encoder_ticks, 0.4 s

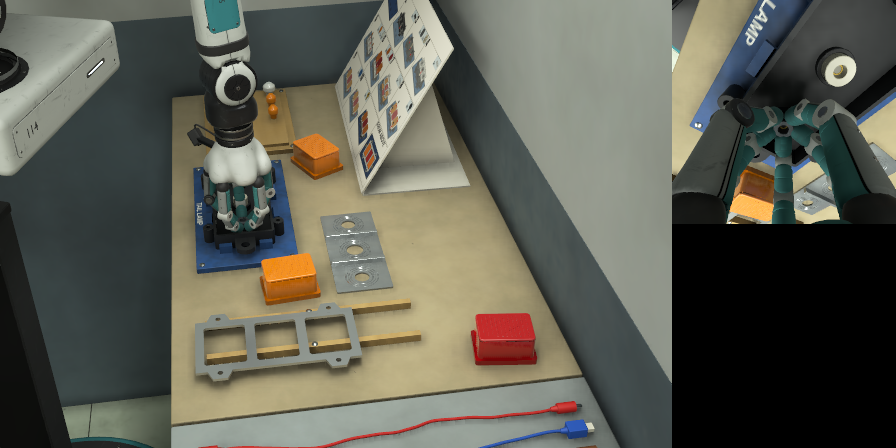R joints -38 46 130 -2 3 34, 333 216 38, 0 0 -100, 99 11 0, 14, tips 0 -15 146, 15 -5 145, 9 12 146, -9 12 145, -15 -5 146. Torso joints 858. Base. Camera 802 -985 901, -21 80 -57, 97 23 -3
1612,2574,3531,2030,2084,2432,14,0,-15,146,15,-5,145,9,12,146,-9,12,145,-15,-5,146,858,0,0,2048

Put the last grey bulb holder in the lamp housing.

1612,2576,3530,2028,2083,2435,16,0,-16,146,16,-5,145,10,13,146,-10,12,145,-16,-5,146,858,0,0,2048
